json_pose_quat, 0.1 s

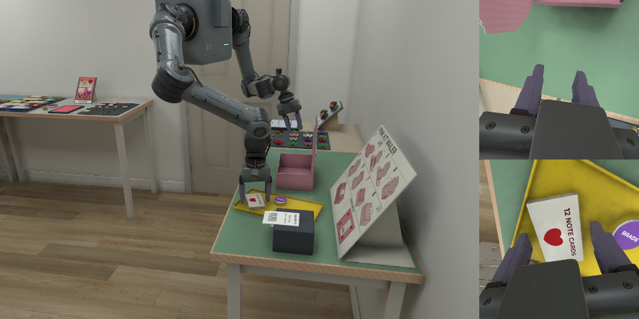R 395 -300 24, 0 0 -100, 82 57 0, 79. L 379 154 151, 35 -3 -94, -93 -15 -35, 40. Base. Camera 846 -1294 605, -42 83 -37, 89 45 -1
{"right": {"position": [0.395, -0.300, 0.024], "rotation": [0.001, -0.462, -0.887, 0.002], "gripper": 0.079}, "left": {"position": [0.379, 0.154, 0.151], "rotation": [0.107, -0.744, 0.644, -0.144], "gripper": 0.040}, "base": [0.000, 0.000, 0.000]}

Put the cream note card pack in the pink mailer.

{"right": {"gripper": 0.075}, "left": {"position": [0.379, 0.155, 0.151]}}
